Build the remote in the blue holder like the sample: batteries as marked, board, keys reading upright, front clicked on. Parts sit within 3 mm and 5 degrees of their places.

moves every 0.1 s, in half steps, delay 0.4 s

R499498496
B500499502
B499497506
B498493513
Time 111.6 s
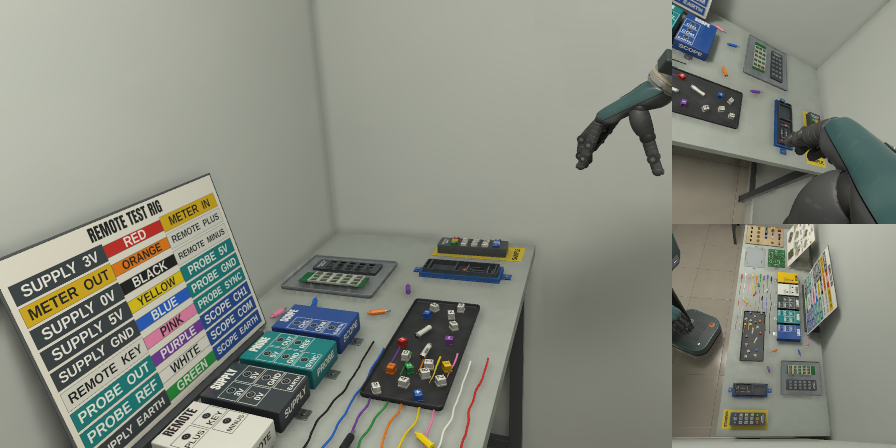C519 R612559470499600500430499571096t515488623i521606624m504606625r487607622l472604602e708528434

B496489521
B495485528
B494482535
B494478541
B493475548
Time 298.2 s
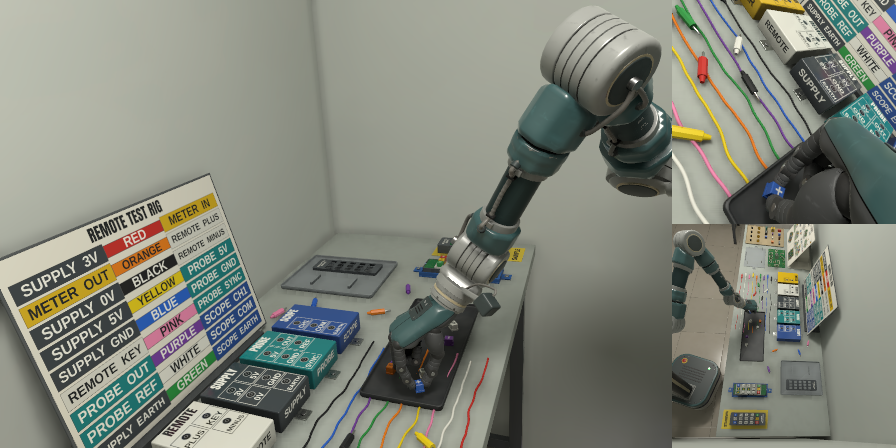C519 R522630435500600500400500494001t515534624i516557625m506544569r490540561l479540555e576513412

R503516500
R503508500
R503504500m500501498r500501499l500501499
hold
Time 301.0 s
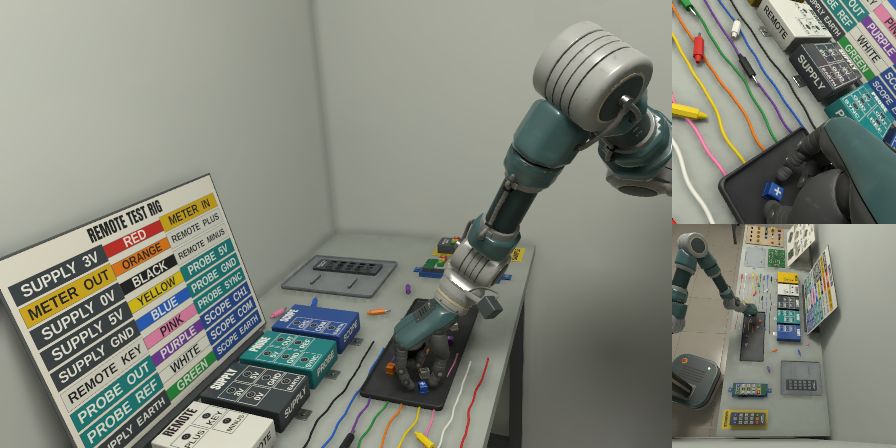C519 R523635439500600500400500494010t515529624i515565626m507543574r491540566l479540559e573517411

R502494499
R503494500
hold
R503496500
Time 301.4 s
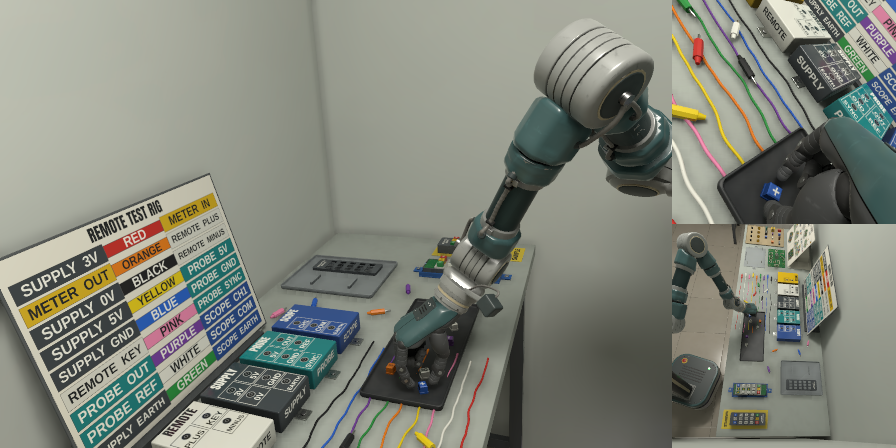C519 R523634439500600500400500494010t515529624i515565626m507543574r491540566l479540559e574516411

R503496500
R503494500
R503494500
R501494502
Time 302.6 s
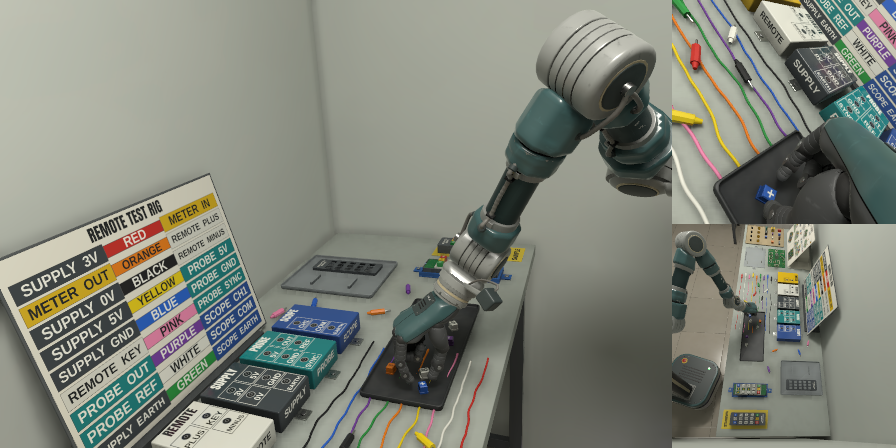C519 R523632439500600500400500494010t515529624i515565626m507543574r491540566l479540559e575514412

R503494500
hold
R503494500501488502500e496504501
R503496500501464502500e485510506
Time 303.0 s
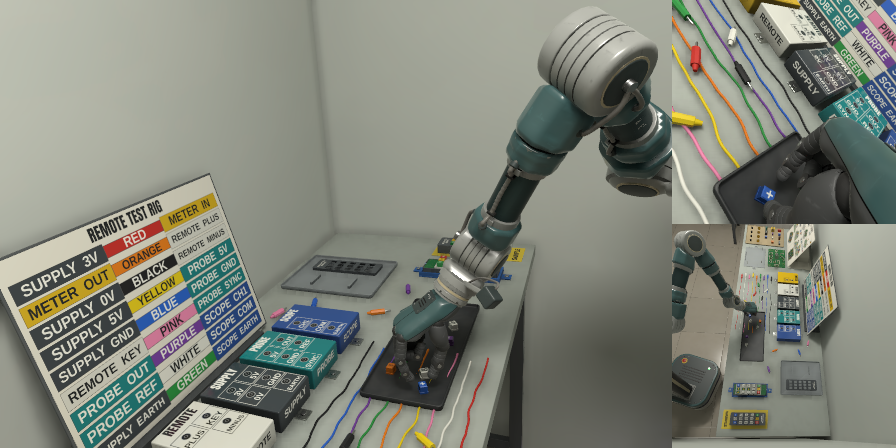C519 R523631439500600500400500494010t515529624i515565626m507543574r491540566l479540559e575513413

R501496502500442500500
R502496503499426498500e445494557
R500496503499420498500
R501496502500418500500e448498562
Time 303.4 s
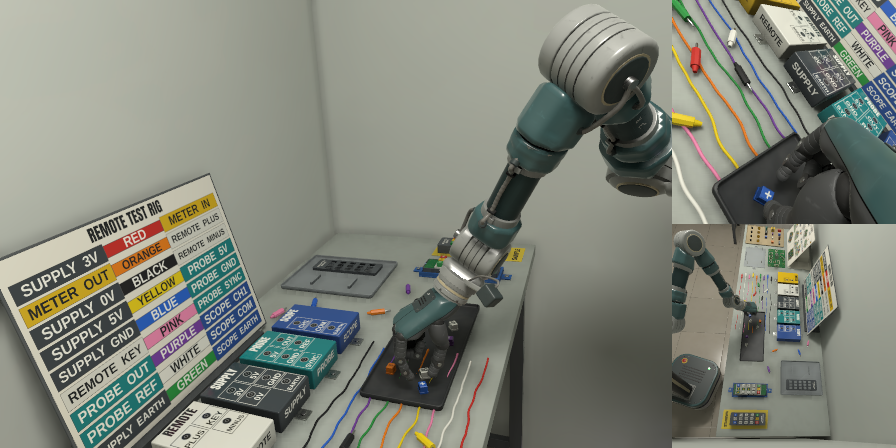C519 R523630439500600500400500492010t515529624i515565626m507543574r491540566l479540559e575512413

R501496502500418500500
R501494502500416500500
R501496502500416500500e469528515
R501498502500418497500
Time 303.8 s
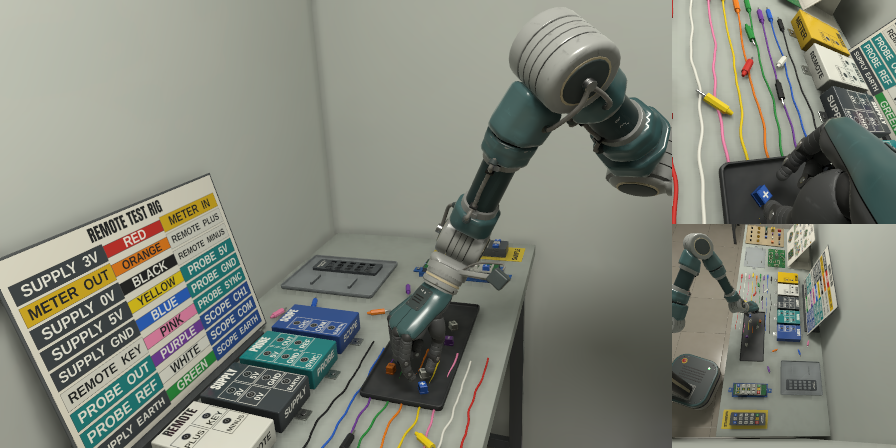C519 R523629439500600500415500448010t515529624i515565626m507543574r491540566l479540559e567512421

R501498502500418497500
R501496502500418500500
R501496502500418500500
R501496502502418499500
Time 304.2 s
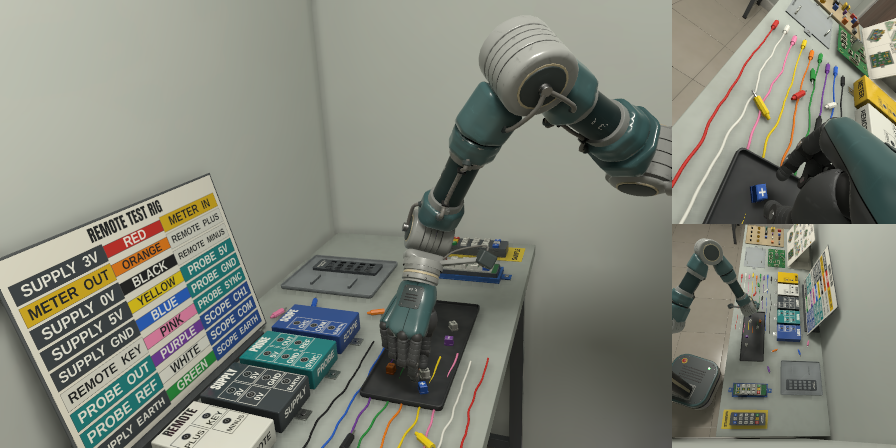C519 R522629439499600500457500410010t515529624i515565626m507543574r491540566l479540559e560514428

R500496500502418499500
R500496500500418497500
R500496500499418498500
R498498501500418500500
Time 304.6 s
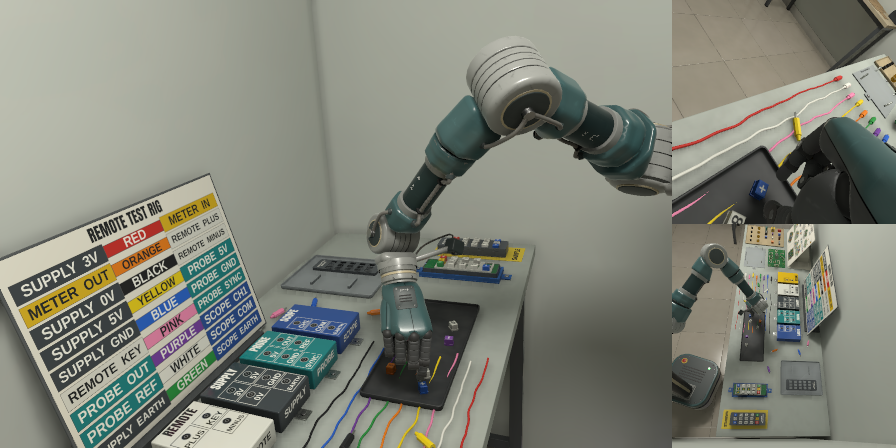C519 R522628439499600500512500401010t515529624i515565626m507543574r491540566l479540559e556520429

R500498500500418500500
R500496500502418499500
R501498502502418499500
R500500500500418500500
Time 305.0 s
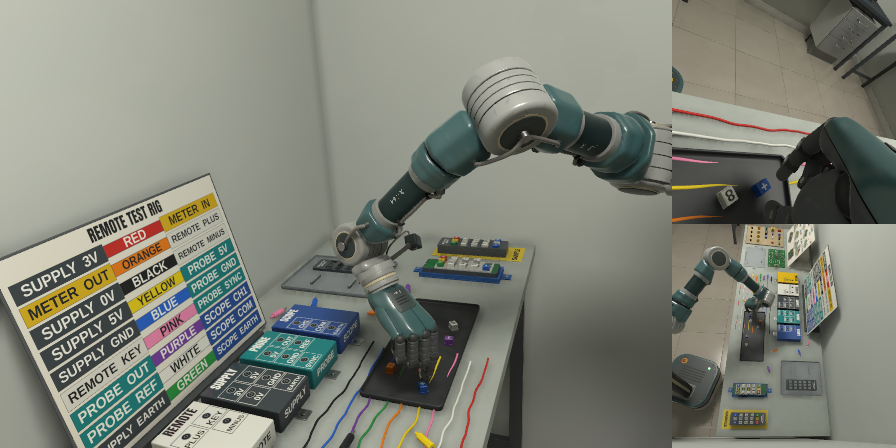C519 R522628440500600500564500423010t515529624i515565626m507543574r491540566l479540559e555526426

R503502500500432500500e512514476
R502502499500456500500
R503502500500478500500
hold
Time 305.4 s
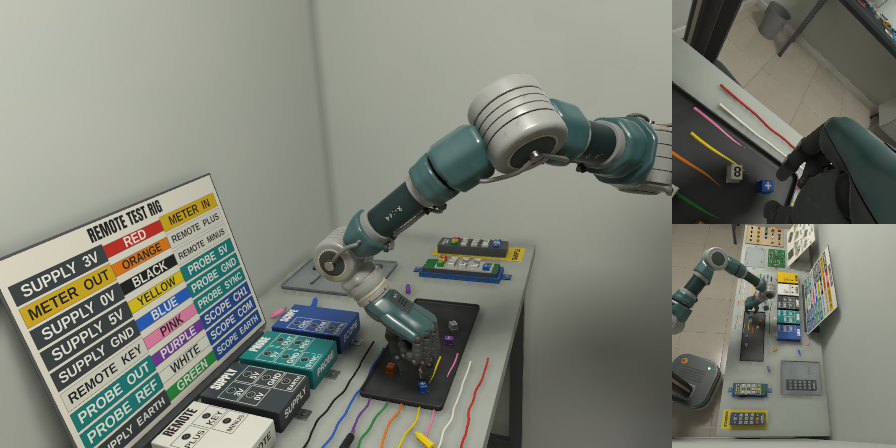C519 R521627440500600500595500470010t515529624i515565626m507543574r491540566l479540559e556531421

R503502500
hold
hold
hold
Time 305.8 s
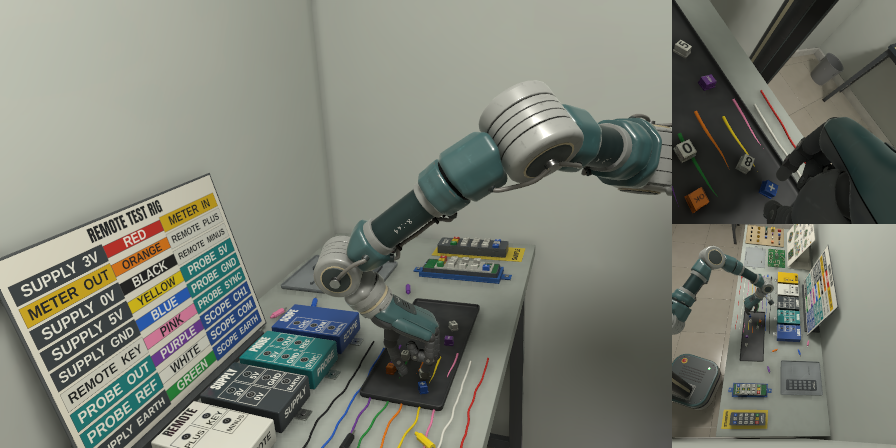C519 R521628440500600500600500505010t515529624i515565626m507543574r491540566l479540559e558532417

R516508496501496502500
R526518491501494502500
R525524490501494502500
R511522495
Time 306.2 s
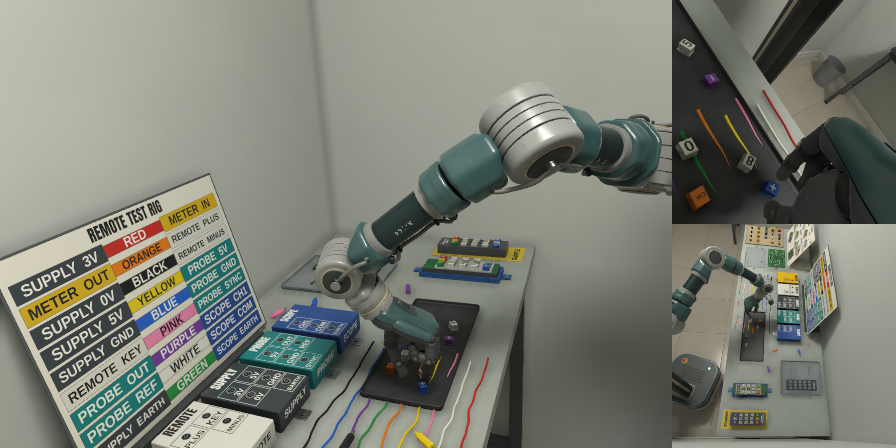C519 R521629440500600500600500505010t515529624i515565626m507543574r491540566l479540559e558532417

R503520500
R501516502
R503510500
hold
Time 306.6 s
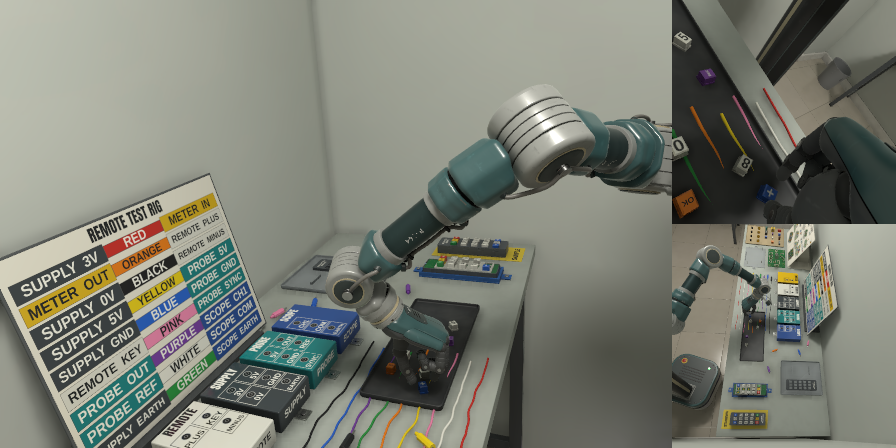C519 R524632438499600500600501509010t515529624i515565626m507543574r491540566l479540559e560533414

R503498500
hold
hold
hold
